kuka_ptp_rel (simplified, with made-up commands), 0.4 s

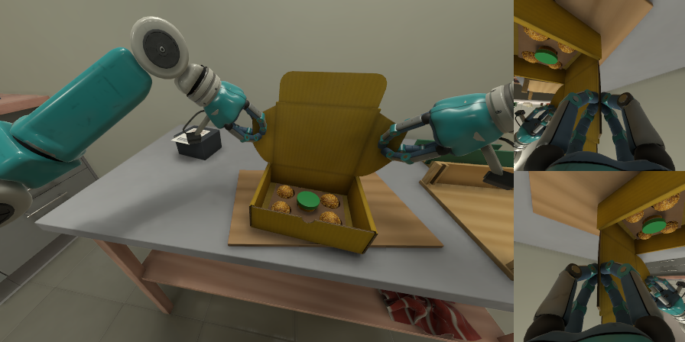R joints 52 54 -60 110 56 -43 -27, 513 -127 168, 48 55 -69, -24 83 50, 3, tips 0 -8 123, 9 0 122, 0 9 123, -7 0 123. L joints 27 27 -21 111 45 -75 -53, 506 131 169, 49 -53 -69, 22 84 -50, 3, tips 0 8 123, 8 0 122, 0 -9 122, -8 0 122. Torso joints 510. Base. Head 17 35. Camera 160 26 320, 78 24 -58, 30 -96 0

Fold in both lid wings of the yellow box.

R: PTP_REL {A1 -5.30, A2 -9.97, A3 3.55, A4 7.75, A5 -27.32, A6 -22.87, A7 30.13}
R: GRIP(0.0)
L: PTP_REL {A1 -3.37, A2 -9.11, A3 -5.48, A4 7.36, A5 -28.44, A6 -7.93, A7 22.92}
L: GRIP(0.0)
